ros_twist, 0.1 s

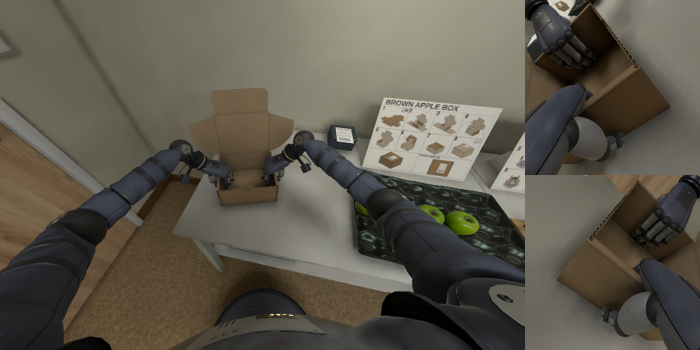R 569 -105 25, 2 -1 -100, -3 100 -2, 5, tips 16 38 123, 21 58 124, 4 58 124, -12 57 121, -27 58 109. L 570 104 25, 2 1 -100, 0 100 1, 5, tips 16 -36 124, 20 -56 124, 5 -57 124, -12 -63 121, -28 -57 109. Camera 123 -9 609, 64 -7 -76, -12 -99 0

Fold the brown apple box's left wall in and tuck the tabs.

right_twist: {linear: {x: 0.000, y: 0.000, z: 0.000}, angular: {x: 0.00, y: 0.00, z: 0.00}}
right_gripper: {position: 0.000}
right_thumb: {thumb_x: 0.000, thumb_y: 0.000, thumb_z: 0.000}
right_index: {index_x: 0.000, index_y: 0.000, index_z: 0.000}
right_middle: {middle_x: 0.000, middle_y: 0.000, middle_z: 0.000}
right_ring: {ring_x: 0.000, ring_y: 0.000, ring_z: 0.000}
right_little: {little_x: 0.000, little_y: 0.000, little_z: 0.000}
left_twist: {linear: {x: 0.000, y: 0.000, z: 0.000}, angular: {x: 0.00, y: 0.00, z: 0.00}}
left_gripper: {position: 0.000}
left_thumb: {thumb_x: 0.000, thumb_y: 0.000, thumb_z: 0.000}
left_index: {index_x: 0.000, index_y: 0.000, index_z: 0.000}
left_middle: {middle_x: 0.000, middle_y: 0.000, middle_z: 0.000}
left_ring: {ring_x: 0.000, ring_y: 0.000, ring_z: 0.000}
left_little: {little_x: 0.000, little_y: 0.000, little_z: 0.000}
